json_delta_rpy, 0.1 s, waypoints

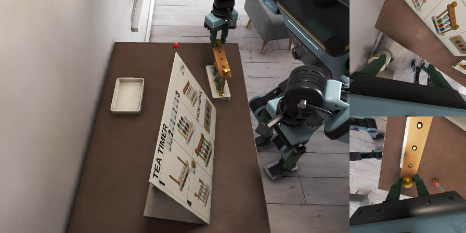R 422 -147 152, 0 0 -100, 98 17 0, 36. L 494 337 208, 0 0 -100, 0 -100 0, 110. Base. Camera 847 590 809, -19 -56 -80, -94 33 -1

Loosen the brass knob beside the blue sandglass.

{"right": {"position": {"x": -0.4, "y": -0.2, "z": -0.9}, "rotation": {"roll": -0.1, "pitch": -0.5, "yaw": -50.8}}, "left": {"position": {"x": 0.0, "y": 0.0, "z": -0.2}}, "base": {"forward": 0.3, "left": 0.3, "turn_left": 0.0}}
